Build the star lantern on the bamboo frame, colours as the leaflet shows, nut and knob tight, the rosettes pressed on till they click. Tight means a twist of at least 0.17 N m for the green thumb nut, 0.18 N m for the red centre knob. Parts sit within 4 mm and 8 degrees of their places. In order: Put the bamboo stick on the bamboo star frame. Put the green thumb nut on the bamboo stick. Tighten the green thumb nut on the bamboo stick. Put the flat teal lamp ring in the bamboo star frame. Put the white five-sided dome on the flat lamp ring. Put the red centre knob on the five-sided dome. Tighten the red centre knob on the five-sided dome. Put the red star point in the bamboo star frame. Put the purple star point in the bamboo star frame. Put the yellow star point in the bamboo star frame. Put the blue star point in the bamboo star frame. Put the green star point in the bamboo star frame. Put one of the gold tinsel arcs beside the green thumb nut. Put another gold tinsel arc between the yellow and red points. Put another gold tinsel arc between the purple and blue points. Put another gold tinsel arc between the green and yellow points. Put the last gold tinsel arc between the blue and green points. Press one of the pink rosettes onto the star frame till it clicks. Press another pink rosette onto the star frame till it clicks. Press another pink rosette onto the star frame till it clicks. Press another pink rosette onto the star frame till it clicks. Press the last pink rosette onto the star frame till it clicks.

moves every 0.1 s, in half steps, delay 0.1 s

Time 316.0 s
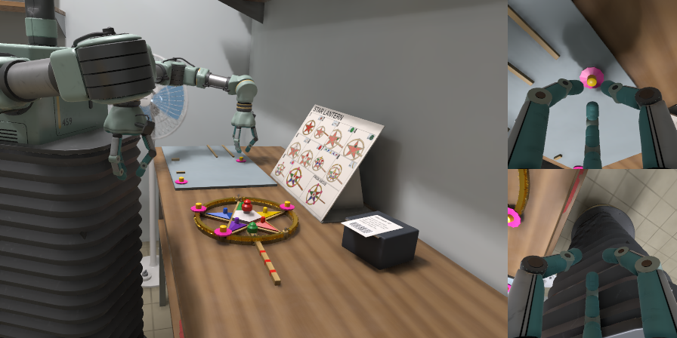C516 R431565459500600500404500471031t500476647i520512646m479512646e449504392 L492586621499600500599501511027t500521646i518489647m481490647e422516623

hold
hold
hold
L496512498i499501500
L496528498t500497499i495503498m505502498
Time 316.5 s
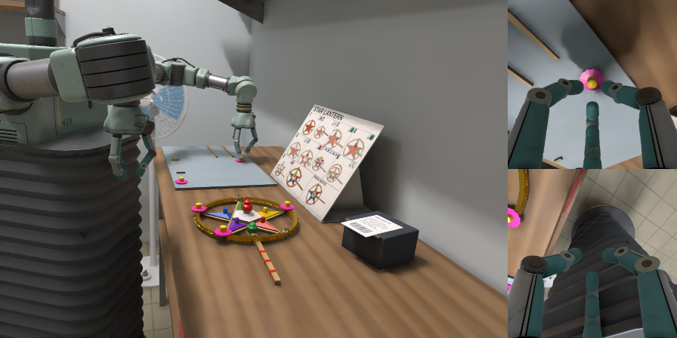C516 R431565459500600500404500471031t500476647i520512646m479512646e449505392 L492587621500600500599500510027t500521646i518489647m481490647e422517623

L496538498t500499500i499501500m501501500
L496536498t500497499i495503498m504503498
L498522499t500501501i501500501m499499501
L496510498t500500501i501499501m499499501
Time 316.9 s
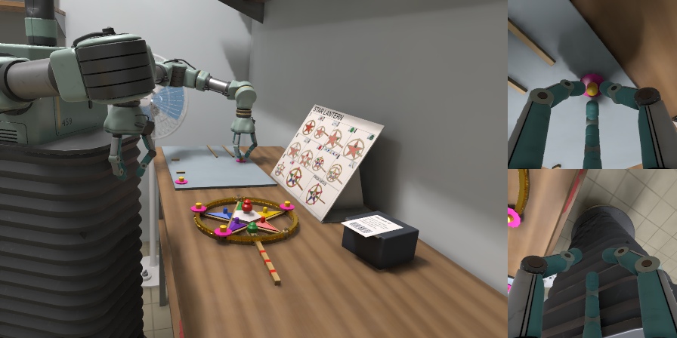C516 R431565459500600500404500471031t500476647i520512646m479512646e449504392 L492592621500600500599500510021t500519646i516491646m484491646e423517623

Lt500501501
hold
hold
Li501500500
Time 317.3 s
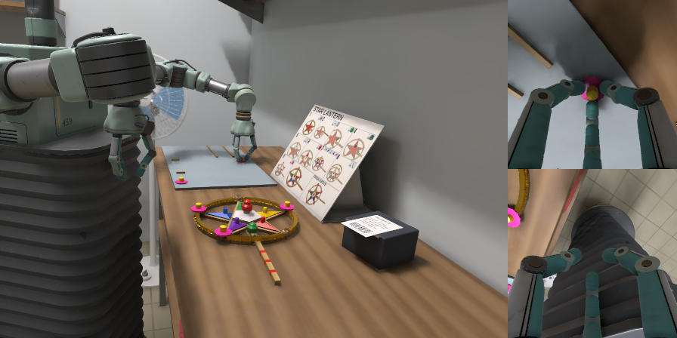C516 R431565459500600500404500471031t500476647i520512646m479512646e449504392 L492594621500600500599500510023t500520647i517490647m483490647e423518623

hold
Lt500494500i495503500m504502500
Li495503500
Lt500494500i495503500m504503500
Lt500498499i497501499m502501499
Lt500494497i492505495m508505496
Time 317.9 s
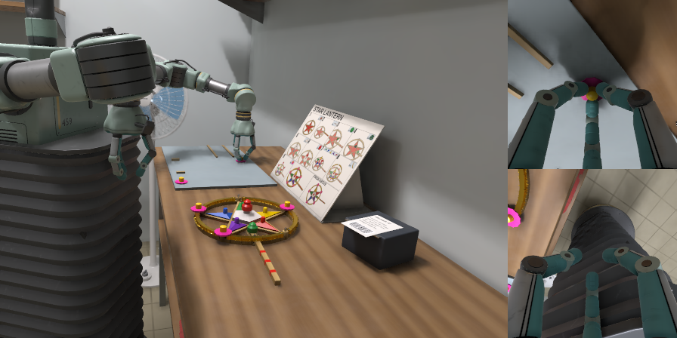C516 R431565459500600500404500471031t500476647i520512646m479512646e449504392 L492594621500600500599500510014t500514647i513493647m486492647e423518623

Lt500490495i487508492m513507493
Lt500489495i486508492m514508492
L498494499t500488494i485508491m515508491
L498486499t500489494
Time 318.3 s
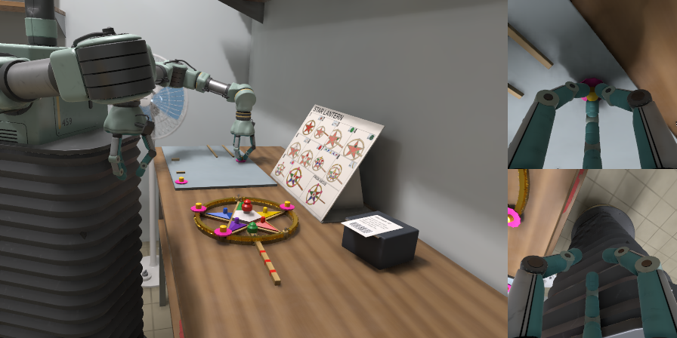C516 R431565459500600500404500471031t500476647i520512646m479512646e449504392 L492594621500600500599500510010t500512646i511494646m488493646e423518623

L498476499i486508492m514508492
L497460492i487508492
L496442480
L498430454
